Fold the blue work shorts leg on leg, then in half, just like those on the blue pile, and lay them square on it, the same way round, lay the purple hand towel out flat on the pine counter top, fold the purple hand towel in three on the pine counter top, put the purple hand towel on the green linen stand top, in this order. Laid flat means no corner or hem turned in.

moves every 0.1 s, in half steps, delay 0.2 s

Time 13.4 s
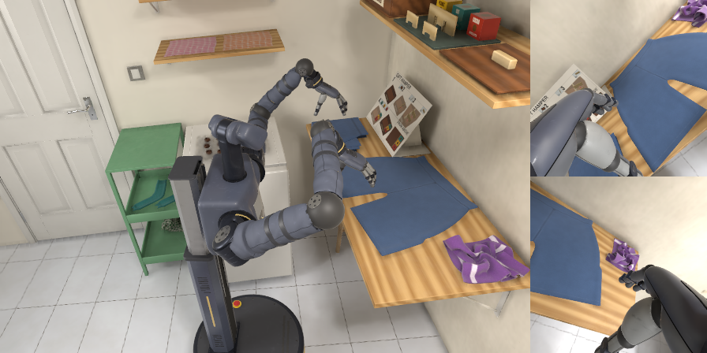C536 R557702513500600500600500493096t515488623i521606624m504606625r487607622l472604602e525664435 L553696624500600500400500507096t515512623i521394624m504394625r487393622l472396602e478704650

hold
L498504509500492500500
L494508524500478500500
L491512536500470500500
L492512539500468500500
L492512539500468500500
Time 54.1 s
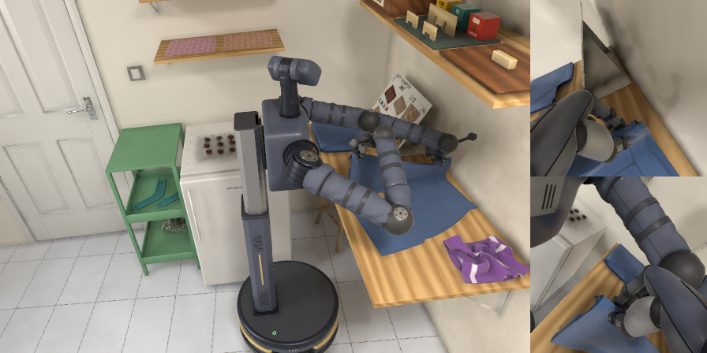C536 R575719575494597522477478595000t514536624i522548625m504548626r488547622l473588609e583708469 L670748599527595513510511401002t516466624i522450626m506449626r488453621l472412609e591700610

hold
L501500502 B500500499
L501500504 B500500497
R499500502500498500500 L500500506 B500500494
R499500504 L498500509500498500500 B500500492
R500500506500498500500 L497500513 B500500489
R498498507500498500500 L498500517500498500500 B500500487
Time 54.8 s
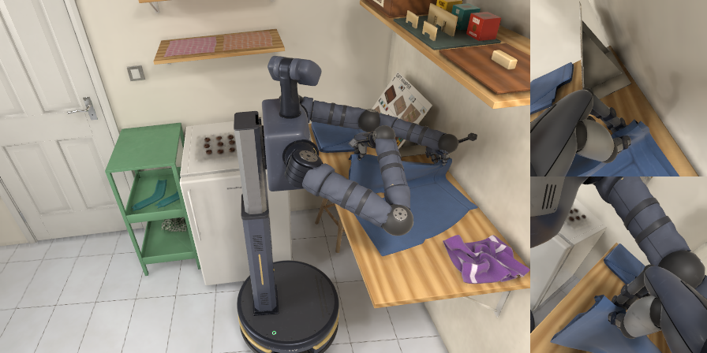C536 R575719575494597522478478595000t514536624i522548625m504548626r488547622l473588609e583708469 L670748598527595513509511401002t516466624i522450626m506449626r488453621l472412609e592700610

R498498509500496500500 L497500521500496500500 B500500485
R497498513500494500500 L495500528500494500500 B500500484
R498500517500494500500 L495500535500494500500 B500500482
R499500519500494500500 L494500539500494500500 B500500481
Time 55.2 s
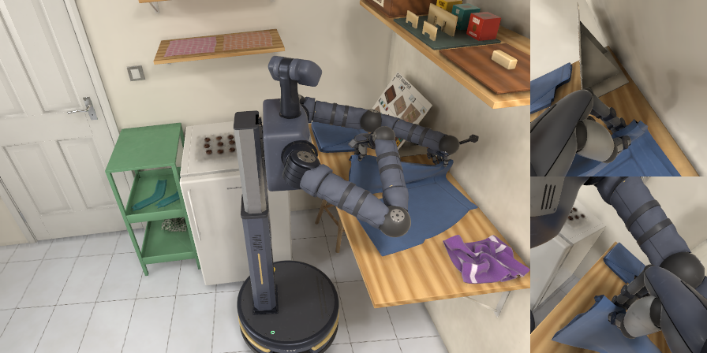C536 R575719573495597522479478595000t514536624i522548625m504548626r488547622l473588609e580708468 L670748595527595512508511401002t516466624i522450626m506449626r488453621l472412609e594701610

R499498519500494500500 L495500543500494500500 B500500479
R499498519500494500500 L493500545499492498500 B500500478
R497500521500492500500 L492500548500492500500 B500500477
R497500521500492500500 L493500552500492500500e505500550 B500500477
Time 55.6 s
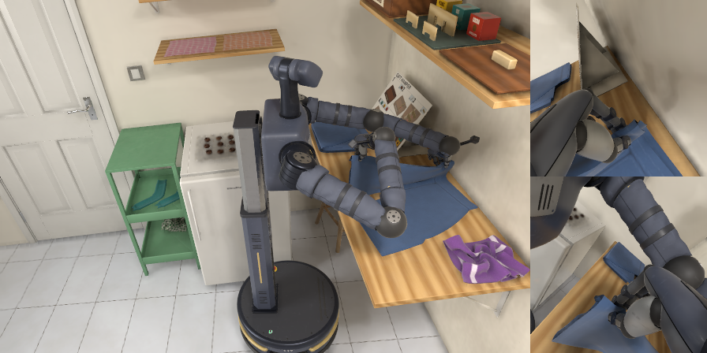C536 R575719573495597522480478595000t514536624i522548625m504548626r488547622l473588609e577708468 L671748593527595512507510401002t516466624i522450626m506449626r488453621l472412609e598702613

R498500523500492500500 L494500553500490500500e505490550 B500500476
R498498525500490500500 L492500556500490500500e507484550 B500500476
R498498525500490500500 L492500556500492500500e506484552 B500500476
R498498525500492500500 L492498556500492500500e505484550 B500500477
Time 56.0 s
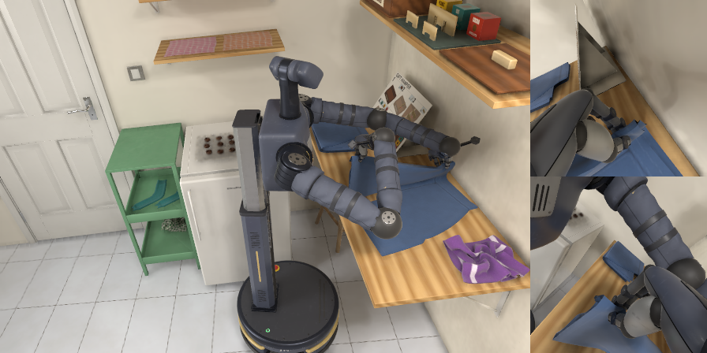C536 R575719572495597522481478596000t514536624i522548625m504548626r488547622l473588609e574709467 L671748592528595512506510401002t516466624i522450626m506449626r488453621l472412609e602702617

R496500526500492500500 L492500556500490500500e503484549 B500500477
R498500525500490500500 L492500556500490500500e502486547 B500500478
R498498523500490500500 L492498554500490500500e502486545 B500500479
R498498523500492500500 L491500552500492500500e500490546 B500500481
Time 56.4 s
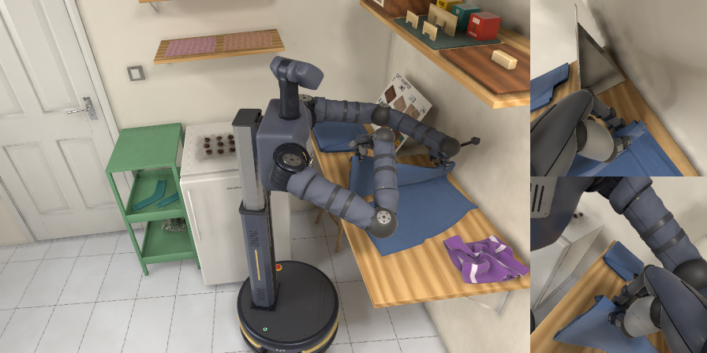C536 R575719572495597522481478596000t514536624i522548625m504548626r488547622l473588609e571709468 L671748592528595512506510401002t516466624i522450626m506449626r488453621l472412609e607699620

R497500521499492498500 L493500552500492500500e499492544 B500500482
R497500521499492498500 L494500547501492502500e499492535 B500500484
R499498519500494500500 L495498543500492500500e499492533 B500500486
R498498517500494500500 L496498538500492500500 B500500488
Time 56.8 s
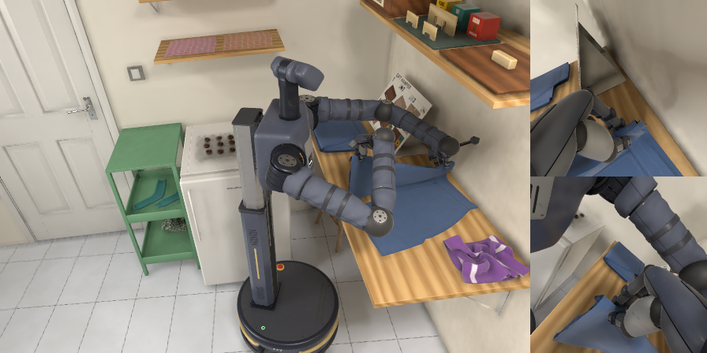C536 R575719572495598521480478595000t514536624i522548625m504548626r488547622l473588609e568709469 L671748593528595512506510401002t516466624i522450626m506449626r488453621l472412609e610697624

R498500515500494500500 L495500535500494500500 B500500489
R499500513500496500500 L496502530500496500500 B500500492
R499498511500496500500 L496500526500496500500 B500500495
R499498511 L497500521500496500500 B500500497
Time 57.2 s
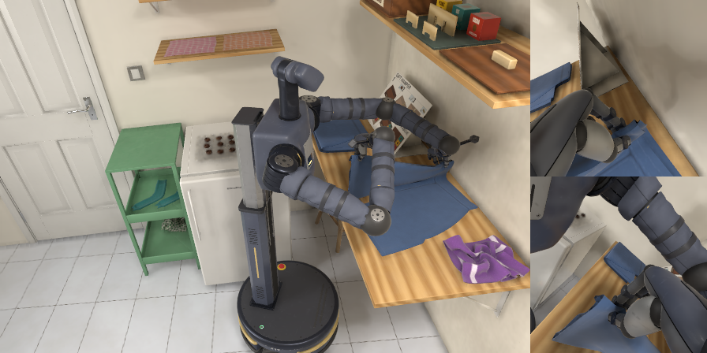C536 R575719573495598521479478595000t514536624i522548625m504548626r488547622l473588609e567708471 L670748594528595512508510401002t516466624i522450626m506449626r488453621l472412609e612696626

R498500509500498500500 L498500517
R499500504 L499500511500498500500
R499498502500498500500 L498498507
L500500506
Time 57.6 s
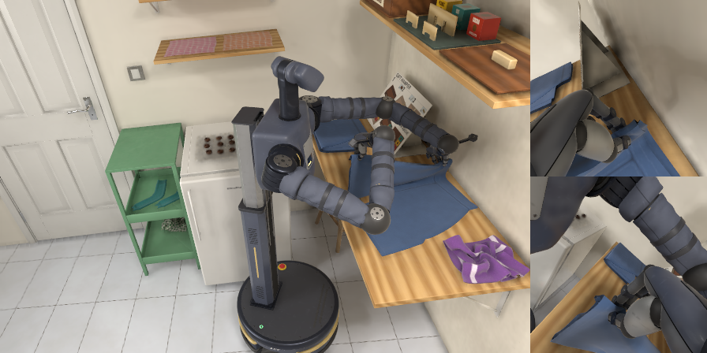C536 R575719574495598521478478595000t514536624i522548625m504548626r488547622l473588609e567708472 L670748597527595512509510401002t516466624i522450626m506449626r488453621l472412609e612696629

hold
L501500502
hold
hold
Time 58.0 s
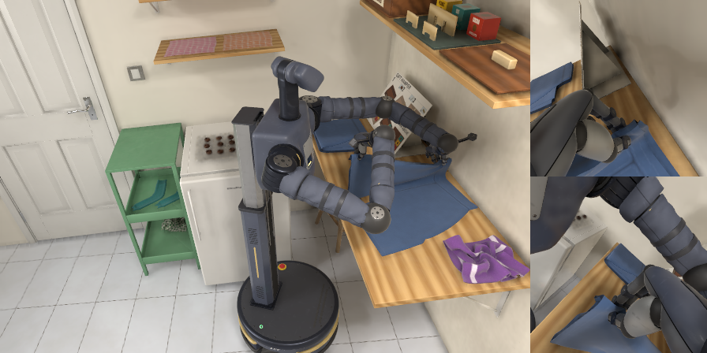C536 R575718575494598521477478595000t514536624i522548625m504548626r488547622l473588609e567708473 L670748598527595513510510401002t516466624i522450626m506449626r488453621l472412609e612696630

hold
R500500500
hold
hold
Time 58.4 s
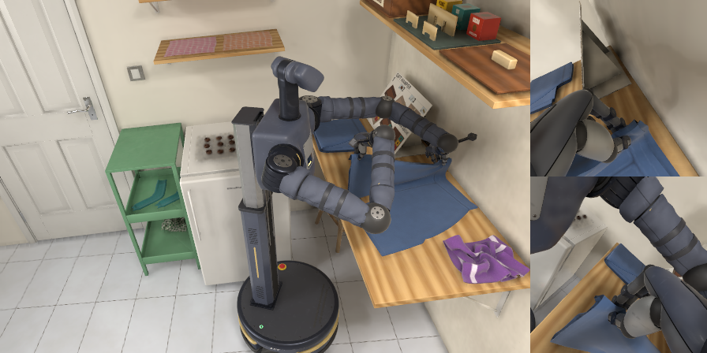C536 R575718575494598521477478595000t514536624i522548625m504548626r488547622l473588609e567708473 L670748599527595513510510401002t516466624i522450626m506449626r488453621l472412609e612696630

hold
hold
hold
hold
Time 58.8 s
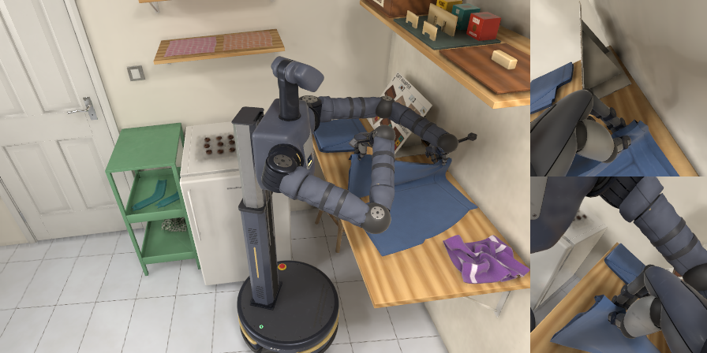C536 R575719575494598521477478595000t514536624i522548625m504548626r488547622l473588609e567708473 L670748599527595513510510401002t516466624i522450626m506449626r488453621l472412609e612696630

hold
R505498464502500501500 L502492483e504488482
R514498428506500500500 L503488464e505482465
R518504410506500500500 L506492453502500499500e504490453
R518512412506500500500 L508500452503500497500e503500450
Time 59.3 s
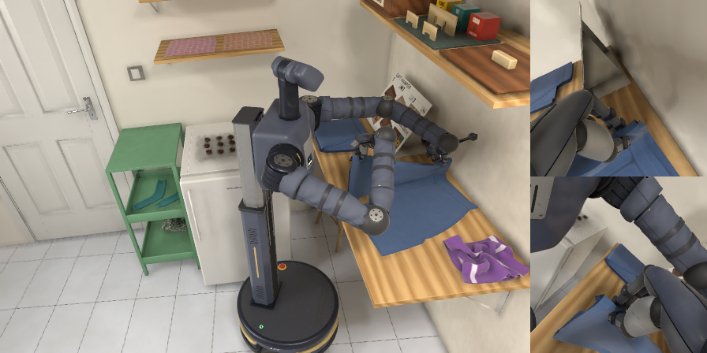C536 R576718570494597522477477595000t514536624i522548625m504548626r488547622l473588609e566709471 L670747597527595512510510401002t516466624i522450626m506449626r488453621l472412609e612695629

R520520418505500503500 L510508458
R521526424505500503500 L509512464501500498500
R520532428504500501500 L510514466501500496500
R518536427504500501500 L507514465
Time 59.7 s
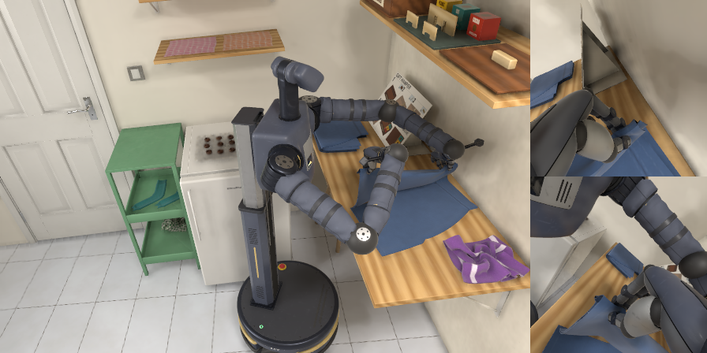C536 R580721552493596527478472593000t514536624i522548625m504548626r488547622l473588609e555714458 L672747587528595514510512401002t516466624i522450626m506449626r488453621l472412609e612694618

R516542429505498503500 L507516463501500498500
R516546434505498503500 L507520465501500498500
R513552441504500501500 L507522471501500496500
R513554447504500501500 L506522476501500496500
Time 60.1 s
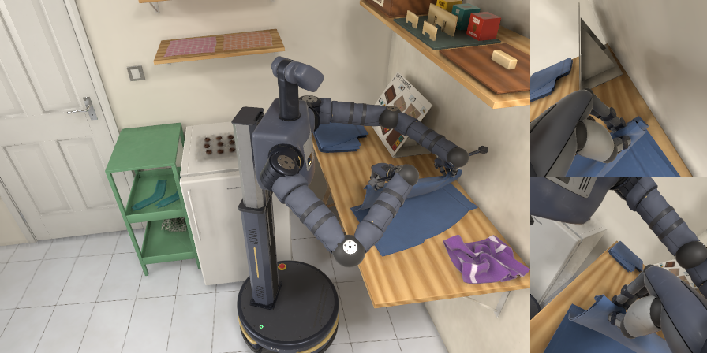C536 R584730537492595531477468592000t514536624i522549625m504548626r488547622l473588609e545719451 L674751579530594515510512401002t516466624i522450626m506449626r488453621l472412609e612697608

R512558451504500501500 L504524476501502496500
R510562454504500501500e473516491 L504526476
R510566460503500503500e476516494 L505528480501500498500
R508568467505500503500e479520499 L504528484503500495500
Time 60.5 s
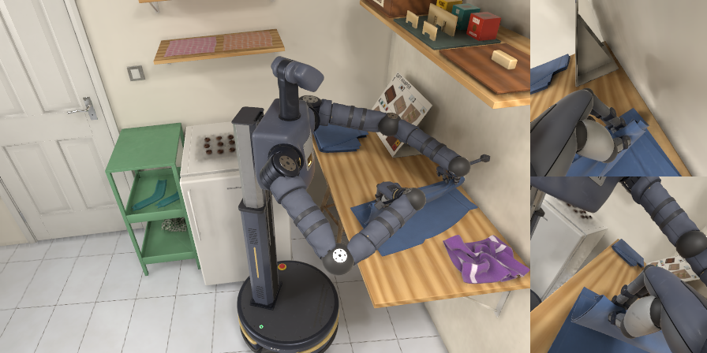C536 R587742526492593535478464590000t514536624i522549625m504548626r488547622l473588609e536724448 L675756574532593515510513401002t516466624i522450626m506449626r488453621l472412609e610700600

R507570473504500501500 L503530487
R505572478504500501500 L504530491501500498500
R502572485504500501500 L502530493501500498500
R502570491504500501500 L501530496501500496500
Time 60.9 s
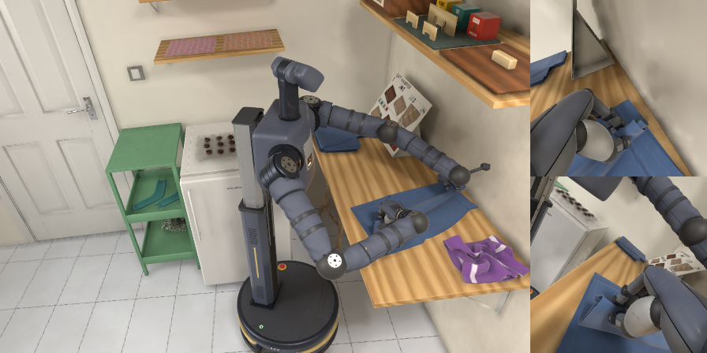C536 R589757519490592539478460589000t514536624i522549625m504548626r488547622l473588609e532728448 L676762570534592517511514402002t516466624i522450626m506449626r488453621l472412609e607704592

R499544496 L500518500
hold
L501500502
hold
